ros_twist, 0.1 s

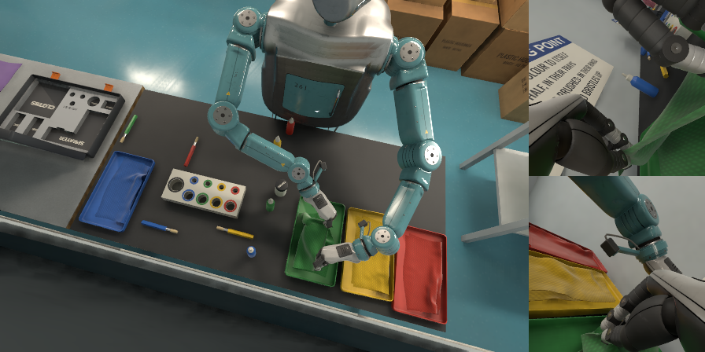R 536 153 84, 16 32 -93, 70 63 34, 0, tips 14 40 125, 22 49 125, 3 47 126. L 686 147 84, 40 -27 -88, -27 88 -39, 0, tips 13 -40 125, 24 -48 125, 4 -48 125. Base. Camera 805 -18 1003, -38 -8 -92, -24 97 2

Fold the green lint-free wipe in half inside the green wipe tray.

right_twist: {linear: {x: 0.009, y: 0.026, z: -0.059}, angular: {x: 0.00, y: -0.03, z: 0.14}}
right_gripper: {position: 0.000}
right_thumb: {thumb_x: 0.000, thumb_y: 0.000, thumb_z: 0.000}
right_index: {index_x: 0.000, index_y: 0.000, index_z: 0.000}
right_middle: {middle_x: 0.000, middle_y: 0.000, middle_z: 0.000}
left_twist: {linear: {x: 0.001, y: 0.045, z: -0.049}, angular: {x: -0.07, y: 0.03, z: -0.04}}
left_gripper: {position: 0.000}
left_thumb: {thumb_x: 0.000, thumb_y: 0.000, thumb_z: 0.000}
left_index: {index_x: 0.000, index_y: 0.000, index_z: 0.000}
left_middle: {middle_x: 0.000, middle_y: 0.000, middle_z: 0.000}
cmd_vel: {linear: {x: 0.000, y: 0.000}, angular: {z: 0.00}}
